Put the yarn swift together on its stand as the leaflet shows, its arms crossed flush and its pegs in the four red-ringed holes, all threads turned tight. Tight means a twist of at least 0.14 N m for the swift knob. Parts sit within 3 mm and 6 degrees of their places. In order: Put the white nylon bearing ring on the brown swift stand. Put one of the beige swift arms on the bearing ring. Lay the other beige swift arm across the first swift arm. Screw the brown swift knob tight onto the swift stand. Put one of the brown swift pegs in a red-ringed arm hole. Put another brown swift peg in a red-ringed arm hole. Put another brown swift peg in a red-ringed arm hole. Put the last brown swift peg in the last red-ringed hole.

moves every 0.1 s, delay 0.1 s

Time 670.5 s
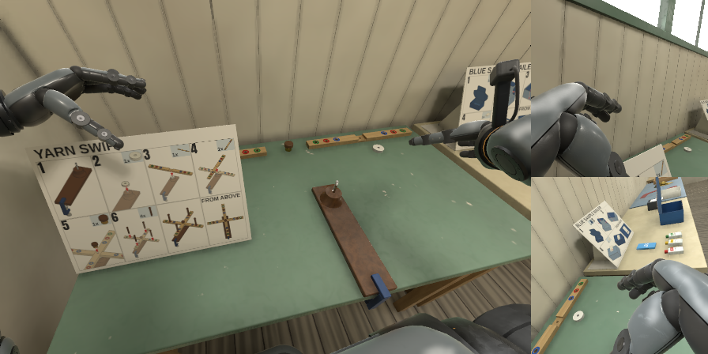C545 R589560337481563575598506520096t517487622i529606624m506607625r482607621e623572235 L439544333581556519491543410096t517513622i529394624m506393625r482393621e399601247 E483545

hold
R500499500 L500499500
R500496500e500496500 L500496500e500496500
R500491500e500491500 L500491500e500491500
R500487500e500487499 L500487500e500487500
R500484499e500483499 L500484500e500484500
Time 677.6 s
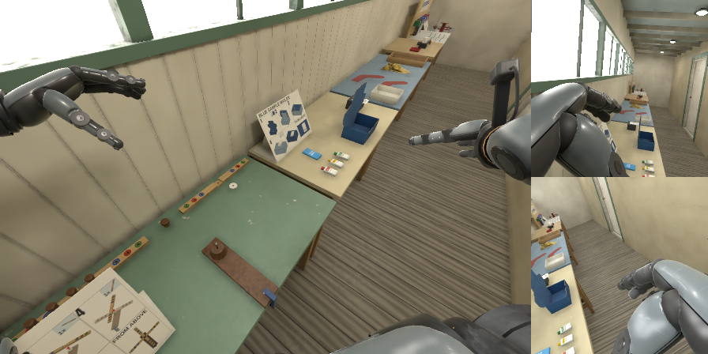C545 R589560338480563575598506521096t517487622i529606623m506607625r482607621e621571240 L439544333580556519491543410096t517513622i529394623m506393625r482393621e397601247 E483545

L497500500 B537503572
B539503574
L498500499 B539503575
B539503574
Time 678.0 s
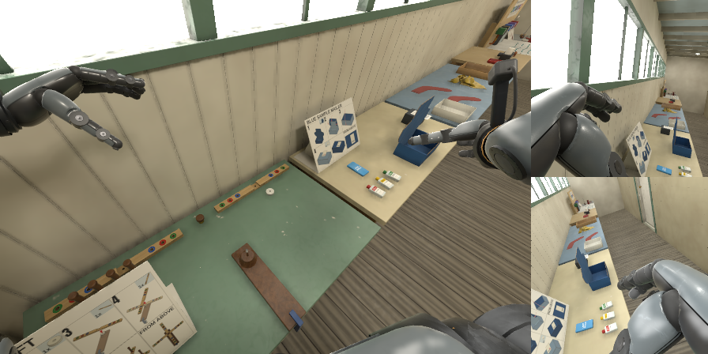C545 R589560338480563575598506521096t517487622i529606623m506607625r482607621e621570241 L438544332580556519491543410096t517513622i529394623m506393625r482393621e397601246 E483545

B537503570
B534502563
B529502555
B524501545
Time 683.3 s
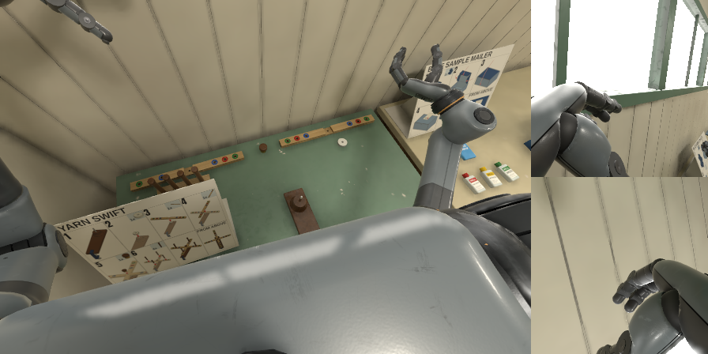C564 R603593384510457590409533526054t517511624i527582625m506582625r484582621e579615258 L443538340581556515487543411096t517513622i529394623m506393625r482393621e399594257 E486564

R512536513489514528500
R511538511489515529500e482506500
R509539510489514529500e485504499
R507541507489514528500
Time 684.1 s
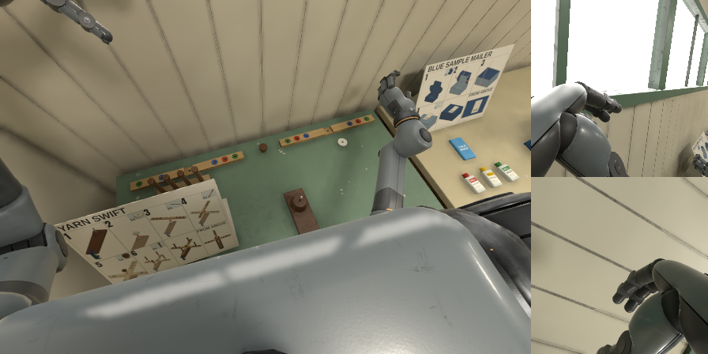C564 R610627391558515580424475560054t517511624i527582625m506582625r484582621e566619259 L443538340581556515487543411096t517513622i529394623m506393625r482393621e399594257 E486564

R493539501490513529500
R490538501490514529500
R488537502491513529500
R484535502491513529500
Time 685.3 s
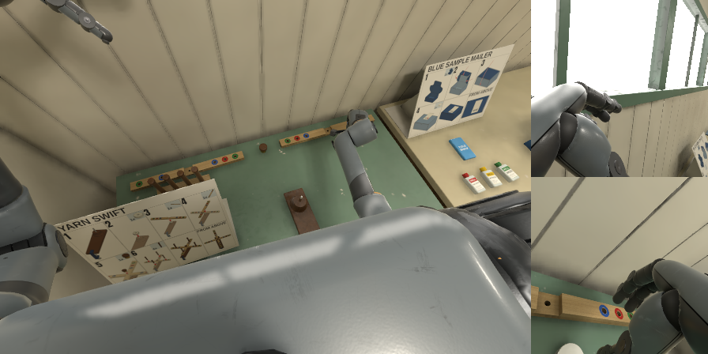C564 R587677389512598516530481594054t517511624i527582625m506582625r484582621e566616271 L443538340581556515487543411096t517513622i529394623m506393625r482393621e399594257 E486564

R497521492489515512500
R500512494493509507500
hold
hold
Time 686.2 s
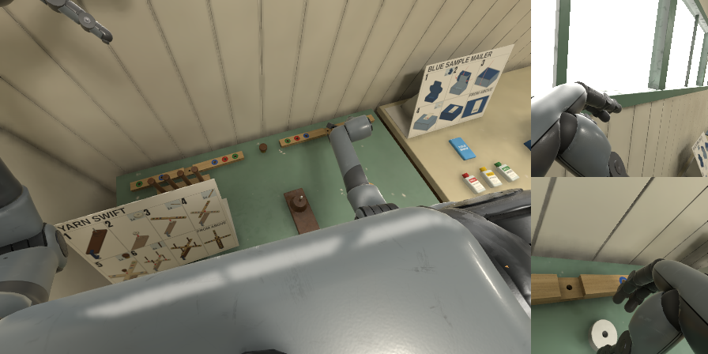C564 R585683386502600505544495590054t517511624i527582625m506582625r484582621e564615275 L443538340581556515487543411096t517513622i529394623m506393625r482393621e399594257 E486564

hold
hold
R504512500
R507523501
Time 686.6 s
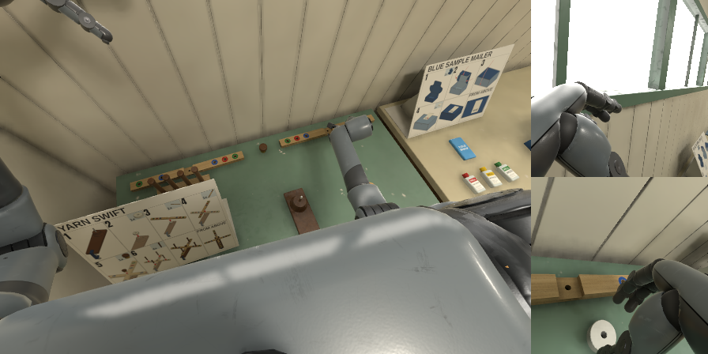C564 R586684386502600505544495590054t517511624i527582625m506582625r484582621e564615276 L443538340581556515487543411096t517513622i529394623m506393625r482393621e399594257 E486564

R506526501
R502522501
R500513500
hold
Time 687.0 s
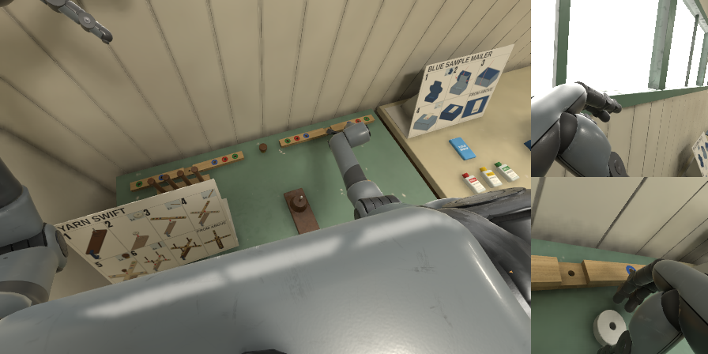C564 R588694386502600505544495590054t517511624i527582625m506582625r484582621e563614281 L443538340581556515487543411096t517513622i529394623m506393625r482393621e399594256 E486564

R500502498t500501500
hold
Rt500503500i500497500m500497500r500497500
Rt500508500i499492500m500491500r501492500
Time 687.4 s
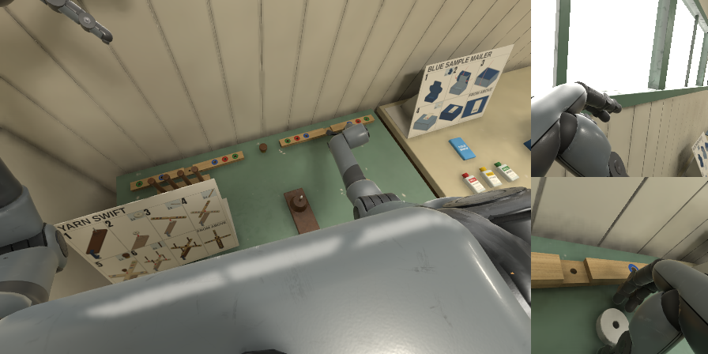C564 R588694387502600505544495590053t517512624i527581625m506581625r484581621e563614281 L443538340581556515487543411096t517513622i529394623m506393625r482393621e399594257 E486564

Rt500512500i499488500m500488500r501488500
Ri499489500m500489500r501489500
R501502499t500510500i499494500m500495500r500495500
Rt501506499i500497499m500499499r500495500
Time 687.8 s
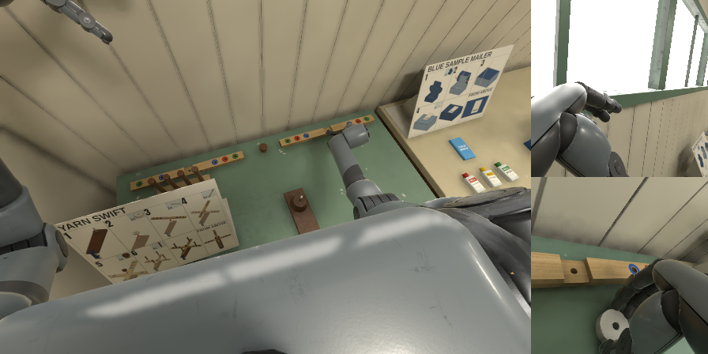C564 R588694387502600505544495590035t516519624i526570625m506570625r485569621e564614281 L443538340581556515487543411096t517513622i529394623m506393625r482393621e399594257 E486564

Rt502521495i499489497m500496498
Rt503533489i499482494m500491497
Rt504534489i498481494m500490497
Rt504534488i498478493m500487496r500498500
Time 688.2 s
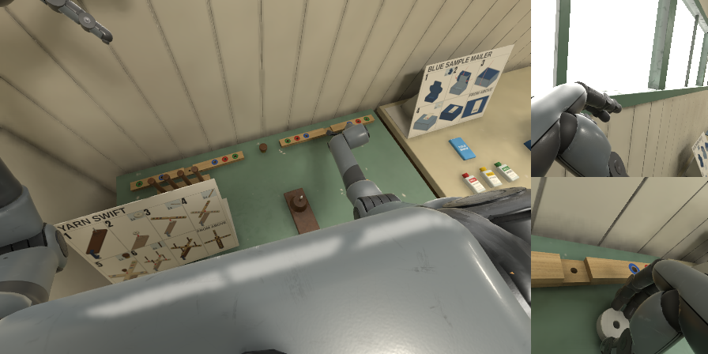C564 R588694386502600505544495590032t516522623i526570625m506570625r486565621e564614281 L443538340581556515487543411096t517513622i529394623m506393625r482393621e399594257 E486564

Rt505532489r500497500
R500500499t504528491i498480494m500489497
R500491498501499499500t504525492i499482495m500490497
R499481496504498498500t504521495i499485497m500491498
R495477490508495496500t503514497i499489498m500493498e509509468
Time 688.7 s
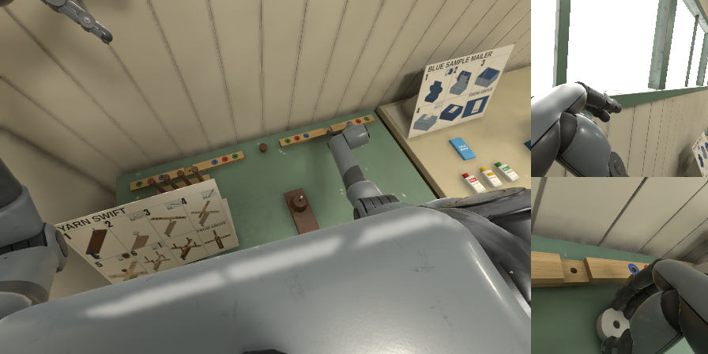C564 R588691386503600506543493590032t515522623i526570625m506570625r486563621e564615276 L443538340581556515487543411096t517513622i529394623m506393625r482393621e399594256 E486564

R491478483512491494500e514509457
R486480476513489494500m500494498e513507451
R482482470513488496500t503517497i499488497e512503449
R477484464512486497500t503520495i499486496m500493497e509500446
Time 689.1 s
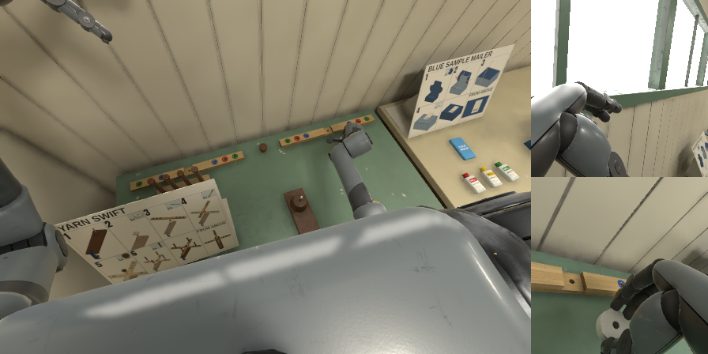C564 R584682379509597523530475592033t516521623i526570625m506570625r486563621e569618257 L443538340581556515487543411096t517513622i529394623m506393625r482393621e399594257 E486564

R474485460510485498500t503522495i499485496m500492498e509496446
R471486458507486499500e510493450
R471487457504486500500t503524494i499485496
R470488457502486501500t503523494
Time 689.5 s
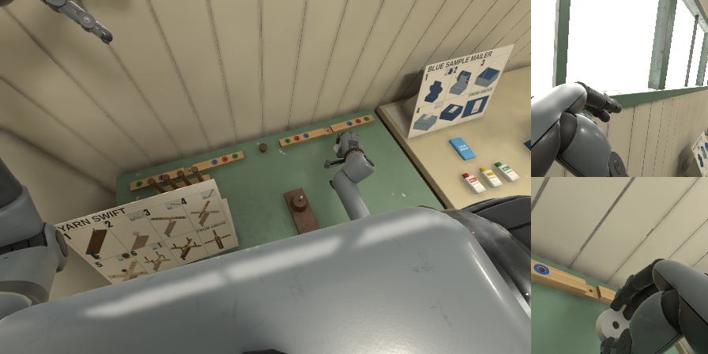C564 R574676364506593536512464592032t516521624i526570625m506569625r486563621e572616240 L443538340581556515487543411096t517513622i529394623m506393625r482393621e399594257 E486564

R470489457500487501500
R469489458498488501500t503522494i499486496
R468489459497488501500
R468490459495488500500
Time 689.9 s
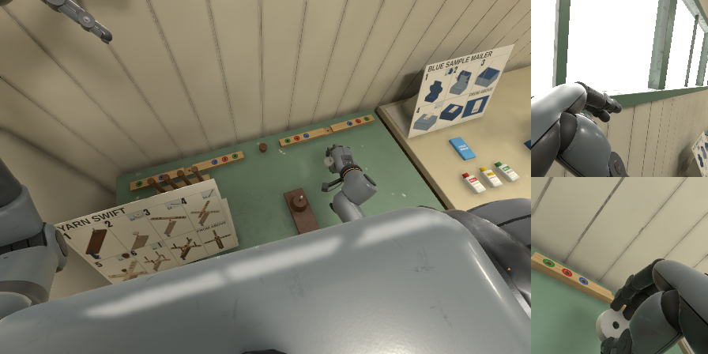C564 R559670344498593536493464593032t516521623i526570625m506569625r486563621e580607220 L443538340581556515487543411096t517513622i529394623m506393625r482393621e399594257 E486564

R468491459492489500500
R467491459490490500500e534476494
R467491461488491499500
R469493465487492498500
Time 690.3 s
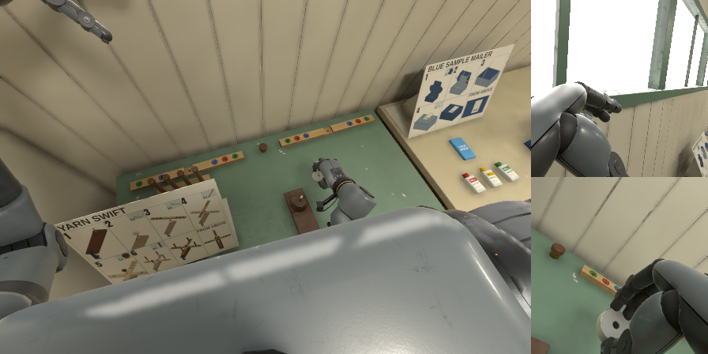C564 R546666326494597525479475594032t516521623i526570625m506569625r486563621e593598217 L443538340581556515487543411096t517513622i529394623m506393625r482393621e399594257 E486564

R471495468487493498500
R475498473489494497500
R481501480491495497500
R489502489494497499500
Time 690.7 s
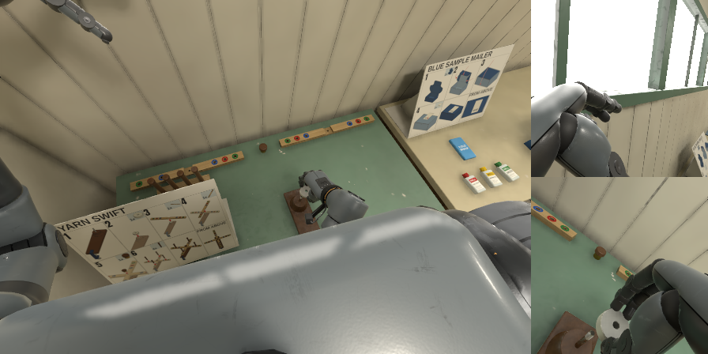C564 R534665313497600508469491595032t516521623i526570625m506569625r486563621e598596220 L443538340581556515487543411096t517513622i529394623m506393625r482393621e399594257 E486564

hold
Rt502516497i499489497m500494498
hold
hold
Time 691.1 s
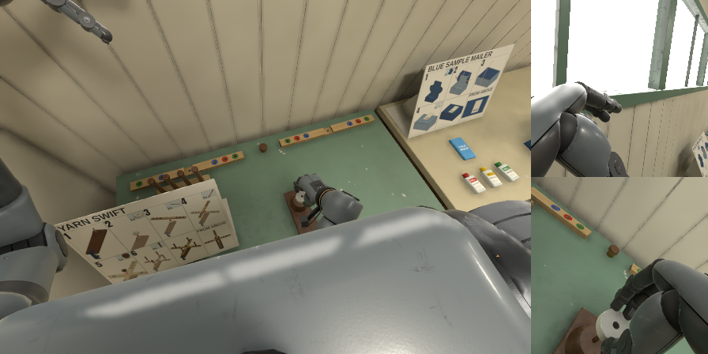C564 R533665311497600504468495595032t516521623i526570625m506569625r486563621e599596221 L443538340581556515487543411096t517513622i529394623m506393625r482393621e399594257 E486564

Rt503516497
R499500500
R499500501
R499500501t502518496
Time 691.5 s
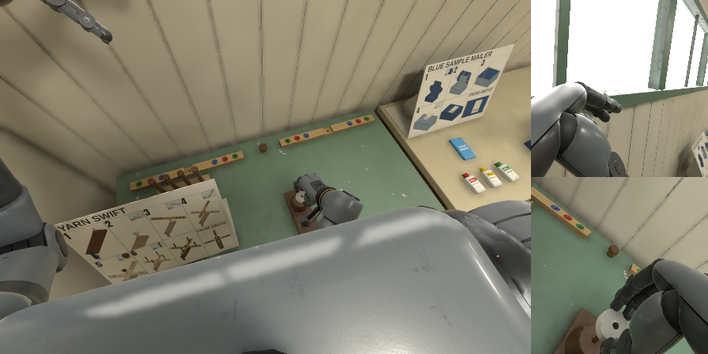C564 R533665311497600504468495594033t517520624i526569625m506569625r486563621e599596221 L443538340581556515487543411096t517513622i529394623m506393625r482393621e399594257 E486564

hold
hold
R502507504500500499500t502519496i499489497
R504513507
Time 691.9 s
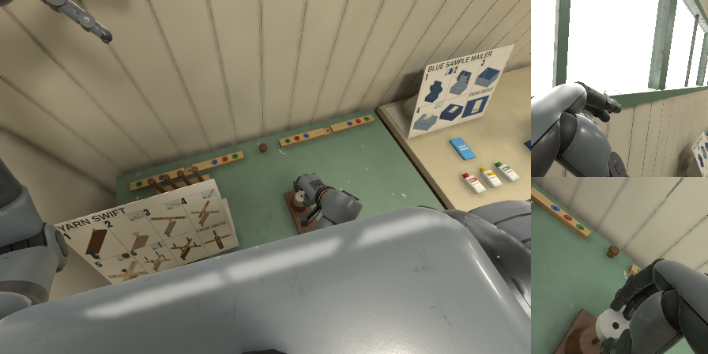C564 R532666312497600504468495594032t517520623i526569625m506569625r486563621e598597222 L443538340581556515487543411096t517513622i529394623m506393625r482393621e399594257 E486564

R504512506499500499500
R502507503
R500505502
R500505501501500500500
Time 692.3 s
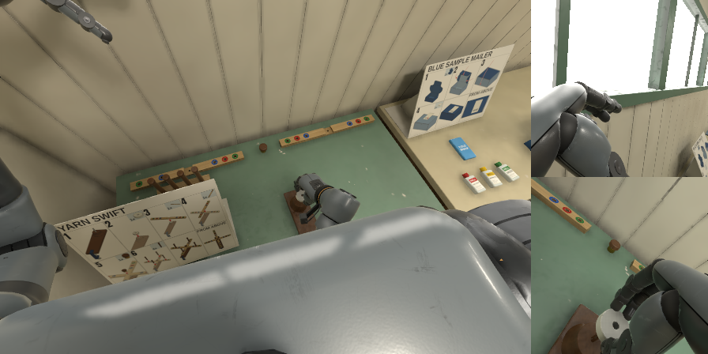C564 R534670314499600503468496595032t516520623i526569625m506569625r486563621e598599224 L443538340581556515487543411096t517513622i529394623m506393625r482393621e399594256 E486564

R501505499503500499500
R501506498504500499500
R500507498503500499500
R500506499
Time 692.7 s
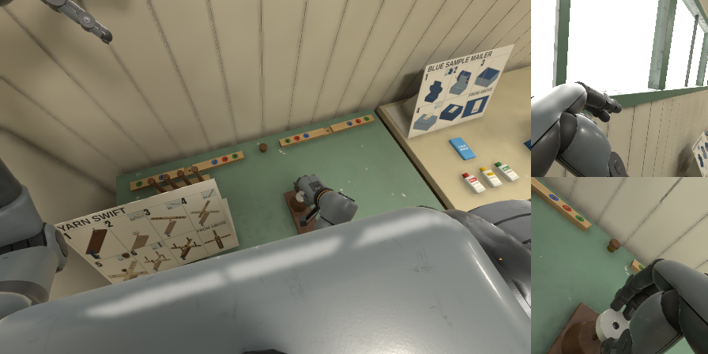C564 R534673314500600507467493594032t516520623i526569625m506569625r486563621e595599221 L443538340581556515487543411096t517513622i529394623m506393625r482393621e399594257 E486564

R499504499
R499503500
R499502500
R499501500
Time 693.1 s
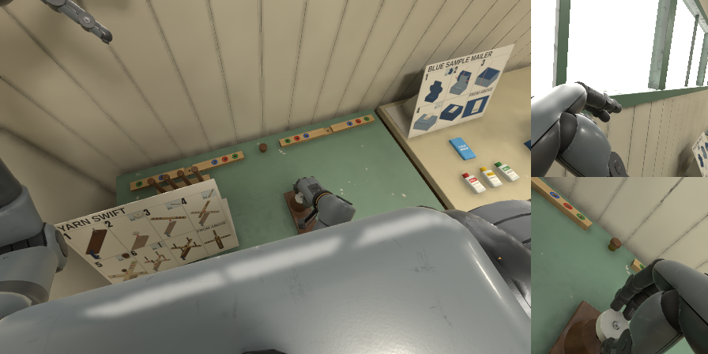C564 R533674313500600508467493594032t516520623i526569625m506569625r486563621e594600221 L443538340581556515487543411096t517513622i529394623m506393625r482393621e399594257 E486564

R500501501499500501500
R501500501498500501500
hold
hold
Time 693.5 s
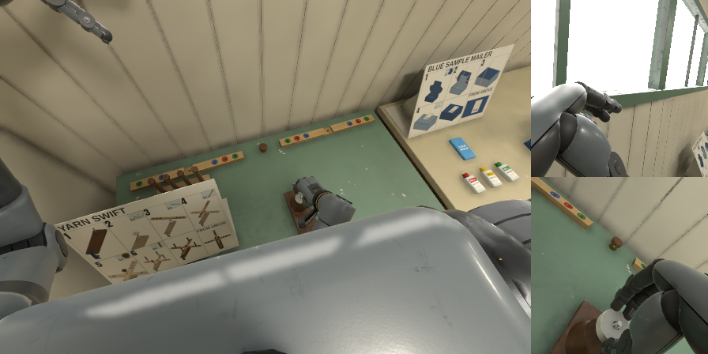C564 R534675314499600506467494594032t516520623i526569625m506569625r486563621e595600222 L443538340581556515487543411096t517513622i529394623m506393625r482393621e399594257 E486564

hold
R500507500499500500500
R500513501
R500515501499500501500
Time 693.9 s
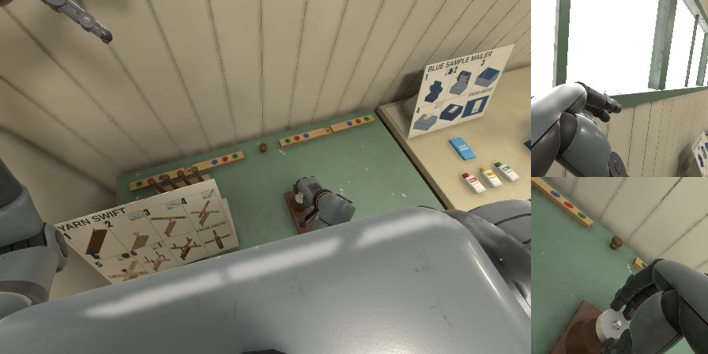C564 R534677314499600505467495594032t516520623i526569625m506569625r486563621e594601223 L443538340581556515487543411096t517513622i529394623m506393625r482393621e399594257 E486564

R500513501499500501500
R500510501499500500500
R500506500
hold
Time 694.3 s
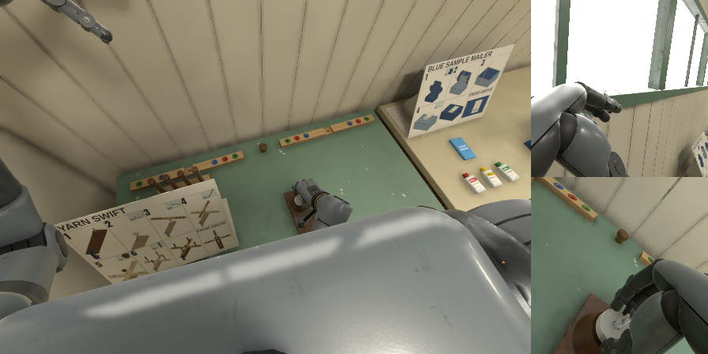C564 R534682314499600504468496595032t516520623i526569625m506569625r486563621e593602224 L443538340581556515487543411096t517513622i529394623m506393625r482393621e399594257 E486564

R500502500t504522495i499487497m500493498
Rt504525494i499485496m500492497
Rt504527493i499484496m500491497
Rt503521495i499488497m500494498
Rt501507499i500496499m500498499
Rt500499500i500501500m500501500r500501500
Rt500499500i500501500m500501500r500502500
Rt500499500i500502500m500502500r500503500
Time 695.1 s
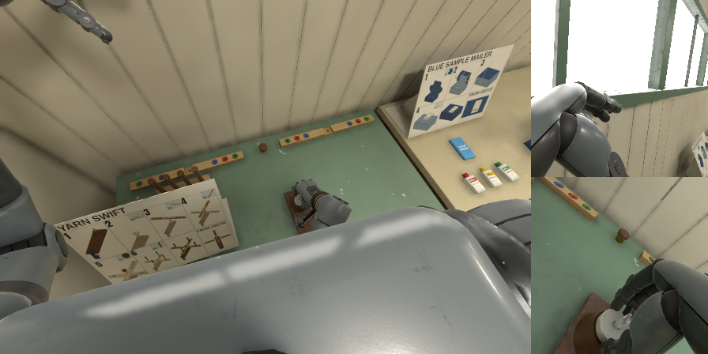C564 R534682314499600504468496595035t516519624i526570625m506570624r486563621e593602224 L443538340581556515487543411096t517513622i529394623m506393625r482393621e399594257 E486564

Rt500498500i500502500m500503500r500503500
R500500500t501495500i501506500m500507500r499507500
Rt501491500i501510500m500511500r499511500
R500497500t501495500r499512500
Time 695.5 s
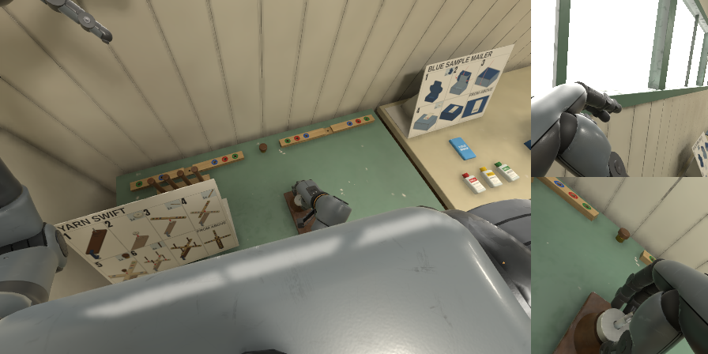C564 R534682314499600504468496595044t516515624i526575625m506575624r485569621e593602224 L443538340581556515487543411096t517513622i529394623m506393625r482393621e399594257 E486564

R500486500t500498500r499511500e509494502
R501473499
R501468499501497502500
R500469499502493504500
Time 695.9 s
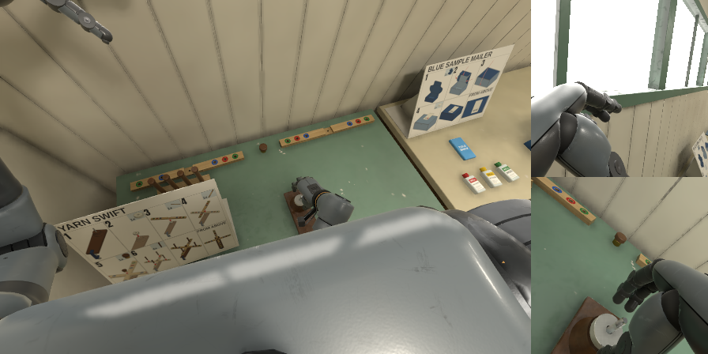C564 R534675314498600504467496594054t517511624i527581625m506582624r484582621e598599224 L443538340581556515487543411096t517513622i529394623m506393625r482393621e399594256 E486564

R500474500504488505500
R501480501505485507500
R500482502506484508500
R499480503506483508500
